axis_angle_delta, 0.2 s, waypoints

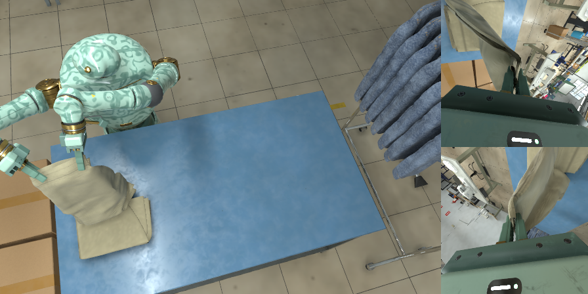R 557 -238 453, 53 56 -64, -76 -3 -65, 6. L 552 -116 459, 62 -15 -77, 78 0 62, 6. Base. Camera 1048 144 1497, -39 16 -91, 28 96 6

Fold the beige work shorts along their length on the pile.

right position: 1.5 0.1 -1.5; rotation: -0.33 -0.89 0.32 1.5
left position: 1.6 0.1 -1.5; rotation: -0.02 -1.00 0.00 1.5; gripper: 0.6
